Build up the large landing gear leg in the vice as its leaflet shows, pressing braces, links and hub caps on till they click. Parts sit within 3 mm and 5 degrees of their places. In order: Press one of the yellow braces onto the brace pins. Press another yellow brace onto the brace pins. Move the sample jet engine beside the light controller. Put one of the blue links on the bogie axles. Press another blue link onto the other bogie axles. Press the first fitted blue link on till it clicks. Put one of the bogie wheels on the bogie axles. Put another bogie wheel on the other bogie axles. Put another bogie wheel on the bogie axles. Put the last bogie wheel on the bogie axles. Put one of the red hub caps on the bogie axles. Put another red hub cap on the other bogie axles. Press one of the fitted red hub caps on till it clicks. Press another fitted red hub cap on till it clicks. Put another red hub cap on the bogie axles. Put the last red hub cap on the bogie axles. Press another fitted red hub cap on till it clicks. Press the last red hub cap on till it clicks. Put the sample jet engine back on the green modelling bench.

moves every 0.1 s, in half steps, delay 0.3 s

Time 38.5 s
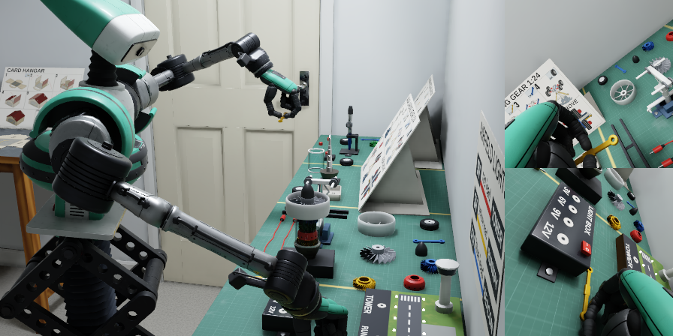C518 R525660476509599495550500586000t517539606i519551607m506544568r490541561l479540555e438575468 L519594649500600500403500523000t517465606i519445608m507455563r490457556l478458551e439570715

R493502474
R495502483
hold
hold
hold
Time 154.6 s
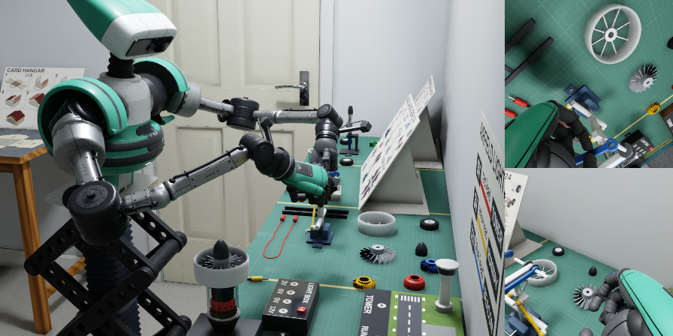C518 R531622568512587548599488498012t517528607i517566608m506544574r490540566l479539560e426608514 L543623614474501403499400500000t518464606i519445608m506455562r490457556l478458551e490604716

L499498502500496500500
L498500499500490503500
L497500498499486504500
L497500498499484504500
L497500498500482503500
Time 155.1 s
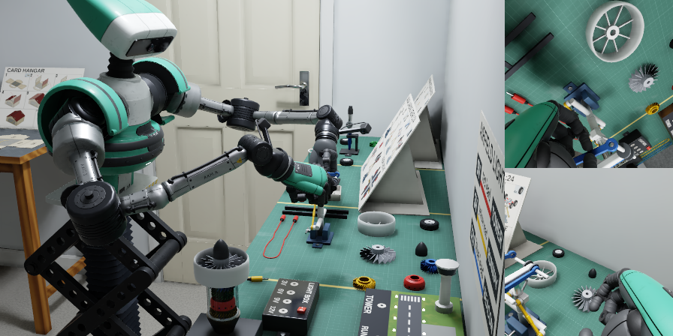C518 R531622568512587548599487498012t517528607i517566608m506544574r490540566l479539560e425608514 L543623614476500403500400500000t518464606i519445608m506455562r490457556l478458551e490605716

L496502499500482503500
L495502496499484504500
L493500489499488504500
L494498488500492503500
hold
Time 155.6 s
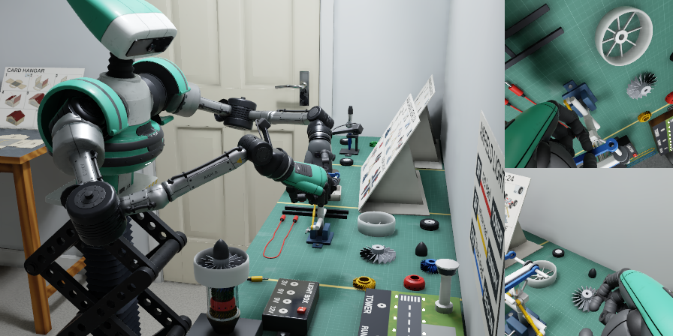C518 R531622568512587548599487498012t517528607i517566608m506544574r490540566l479539560e425608514 L543624613491500400503400500000t518464606i519445608m506455562r490457556l478458551e487605720

hold
hold
hold
L500500500
L498502496500498500500
L499502492
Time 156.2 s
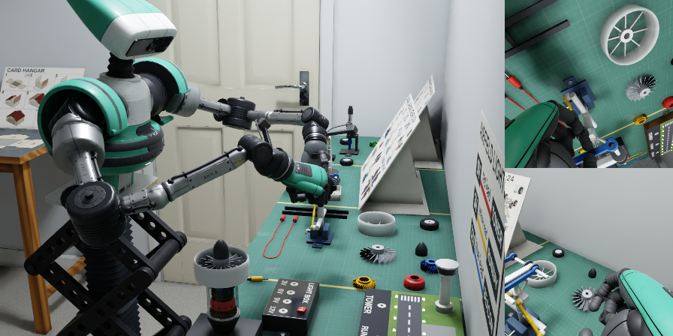C518 R531622568512587548599487498012t517528607i517566608m506544574r490540566l479539560e425608514 L542624611497499400506400501000t518464606i519445608m506455562r490457556l478458551e487605721

L497500490
L497500490
L496500489
L496500489
L499500492500510500500
L501500496500522500500
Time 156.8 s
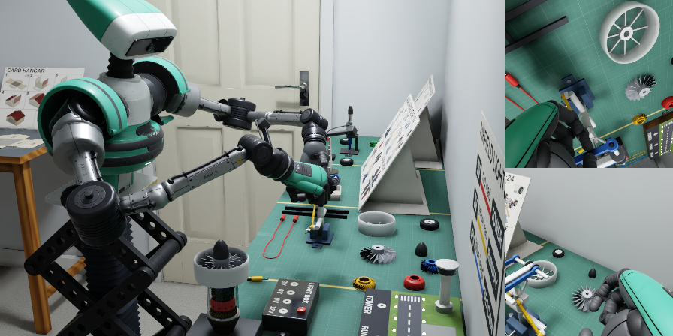C518 R531622568512587548599487498012t517528607i517566608m506544574r490540566l479539560e425608514 L542624609498499400506400501000t518464606i519445608m506455562r490457556l478458551e487605720

L502500497498528499500
L502500497498528499500
L502500497500528500500e520492465
L502500497500530500500
L502500497498530499500
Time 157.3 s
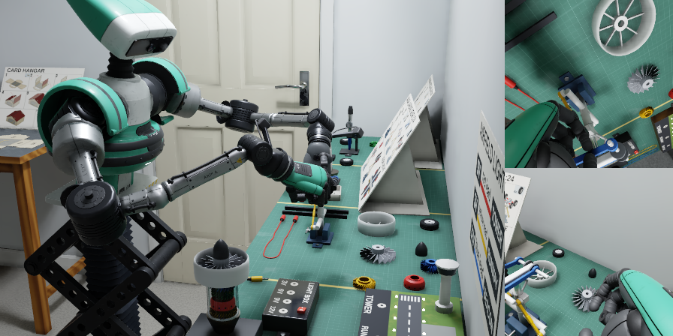C518 R531622568512587548599487498012t517528607i517566608m506544574r490540566l479539560e425608514 L541624608485499401505400500000t518465606i520445608m506455562r490457556l478458551e489606715

L502500497498530499500
L502502497497530500500
L501502496497530500500
L501502496500530500500
L499500494500526500500
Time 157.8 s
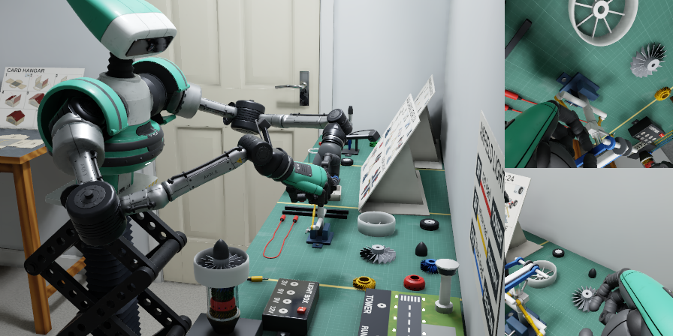C518 R531622568512587548599487498012t517528607i517566608m506544574r490540566l479539560e425608514 L541624608459498409505400500000t518465606i520445608m506455562r490457556l478458551e495604705

L499500492500510500500
L497500490501494498500
L496500492
L495500491500496500500
L496500489
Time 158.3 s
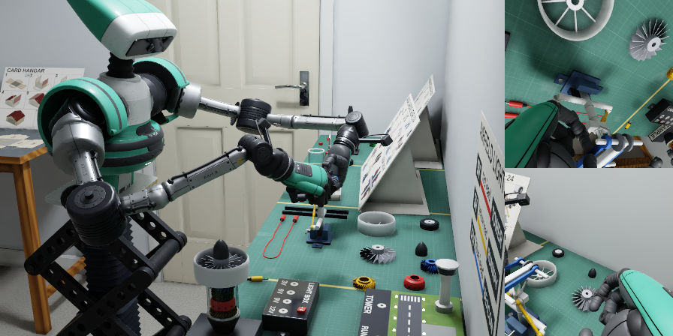C518 R531622568512587548599487498012t517528607i517566608m506544574r490540566l479539560e425608514 L540624607440496420506400501000t518465606i520446608m506455562r490457556l478458551e498601692

L497500488
L496500489
L497500490
L497500490
L496500489
